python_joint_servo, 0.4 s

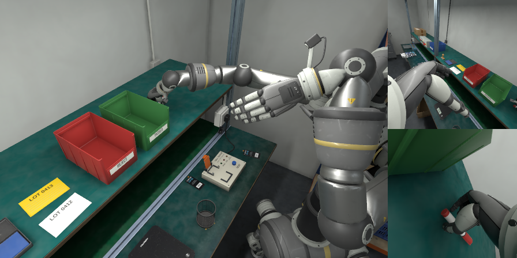R joints 100 41 -91 47 56 -71 34, 726 -472 361, -15 -26 -95, 87 -48 0, 18, tips 13 17 104, 13 60 105, 5 37 63, -9 34 55, -18 33 50. L joints 98 22 -28 107 55 -113 99, 531 65 704, 33 -69 -65, -90 -43 0, 81, tips 13 10 103, 18 -89 104, 3 -89 105, -11 -90 102, -24 -88 86. Torso joints 279. Camera 751 501 1006, -16 -76 -64, -98 20 1
right.servo_j([1.737, 0.720, -1.592, 0.827, 0.980, -1.242, 0.602])
right.gripper.move(0.018)
right.move_thumb(0.013, 0.017, 0.104)
right.move_index(0.013, 0.060, 0.105)
right.move_middle(0.005, 0.037, 0.063)
right.move_ring(-0.009, 0.034, 0.055)
right.move_little(-0.018, 0.033, 0.050)
left.servo_j([1.717, 0.388, -0.493, 1.875, 0.962, -1.968, 1.725])
left.gripper.move(0.081)
left.move_thumb(0.013, 0.010, 0.103)
left.move_index(0.018, -0.089, 0.104)
left.move_middle(0.003, -0.089, 0.105)
left.move_ring(-0.011, -0.090, 0.102)
left.move_little(-0.024, -0.088, 0.086)
torso.move(0.279)

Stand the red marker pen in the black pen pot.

right.gripper.move(0.010)
right.move_thumb(0.013, 0.024, 0.104)
right.move_index(0.013, 0.054, 0.105)
right.move_middle(0.005, 0.037, 0.062)
right.move_little(-0.018, 0.032, 0.050)
